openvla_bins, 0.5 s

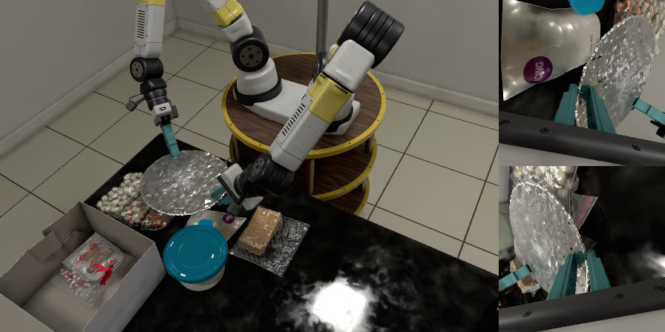R -224 -40 1257, 31 95 7, -29 2 96, 18. L -82 84 1123, -50 25 83, -60 -79 -12, 17. Camera 908, -8 -68 -73

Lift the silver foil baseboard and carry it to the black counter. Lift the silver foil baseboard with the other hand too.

127 114 115 129 128 129 32 127 114 114 127 128 128 29
